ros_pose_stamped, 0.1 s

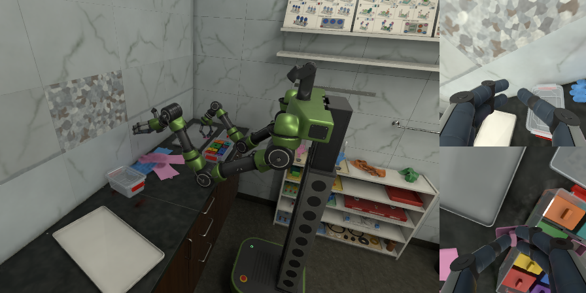R 646 -380 118, -1 -2 -100, -86 -52 2, 5, tips 0 -10 145, 12 12 146, -12 12 146. L 780 231 370, 87 29 -40, 0 -81 -58, 12, tips 0 15 145, 12 -14 147, -12 -14 146. Base. Camera 75 1114 866, 26 -85 -46, -95 -32 6
right_pose: {position: {x: 0.6457, y: -0.3803, z: 0.1179}, orientation: {x: 0.871, y: -0.491, z: 0.000, w: 0.009}}
right_gripper: {position: 0.0050}
right_thumb: {thumb_x: 0.0000, thumb_y: -0.0104, thumb_z: 0.1447}
right_index: {index_x: 0.0115, index_y: 0.0117, index_z: 0.1465}
right_middle: {middle_x: -0.0115, middle_y: 0.0117, middle_z: 0.1464}
left_pose: {position: {x: 0.7804, y: 0.2309, z: 0.3695}, orientation: {x: -0.822, y: 0.153, z: -0.481, w: 0.264}}
left_gripper: {position: 0.0120}
left_thumb: {thumb_x: 0.0000, thumb_y: 0.0152, thumb_z: 0.1451}
left_index: {index_x: 0.0115, index_y: -0.0140, index_z: 0.1468}
left_middle: {middle_x: -0.0115, middle_y: -0.0140, middle_z: 0.1464}
base: {forward: 0.0000, left: 0.0000, turn_left: 0.000}

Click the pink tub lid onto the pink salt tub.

right_pose: {position: {x: 0.5680, y: -0.3853, z: 0.1164}, orientation: {x: 0.794, y: -0.608, z: -0.007, w: 0.010}}
right_gripper: {position: 0.0000}
right_thumb: {thumb_x: 0.0000, thumb_y: -0.0014, thumb_z: 0.1417}
right_index: {index_x: 0.0115, index_y: 0.0033, index_z: 0.1430}
right_middle: {middle_x: -0.0115, middle_y: 0.0035, middle_z: 0.1430}
left_thumb: {thumb_x: 0.0000, thumb_y: 0.0156, thumb_z: 0.1451}
left_index: {index_x: 0.0115, index_y: -0.0142, index_z: 0.1468}
left_middle: {middle_x: -0.0115, middle_y: -0.0142, middle_z: 0.1465}
base: {forward: 0.0000, left: -0.0002, turn_left: 0.000}
